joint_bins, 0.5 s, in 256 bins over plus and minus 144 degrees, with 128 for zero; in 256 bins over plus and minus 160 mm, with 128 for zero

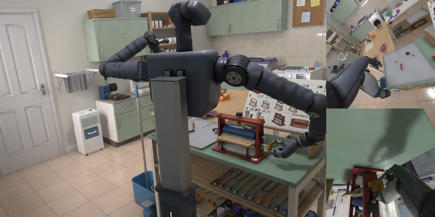R joints 25 63 -66 69 142 -70 88, 385 -308 86, 26 97 1, -49 14 -86, 22, tips 16 21 124, 14 71 125, 6 45 63, -10 43 56, -22 42 51. L joints 79 84 -42 128 86 -93 42, 411 345 513, 0 1 -100, -100 0 0, 75, tips 15 -2 125, 24 -92 125, 6 -92 126, -10 -40 66, -21 -40 59. Torso joints 903. Base. Camera -999 -554 701, 81 53 -26, 53 -84 -8

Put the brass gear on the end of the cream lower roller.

128 128 128 129 128 129 129 19 127 128 128 128 128 128 128 128 128 128 128 128 128 128 128 128 128 128 128 128 128 128 200 128 128 128 128 128 128 128 128 128 128 128 128 128 128 128 128 128 128 128
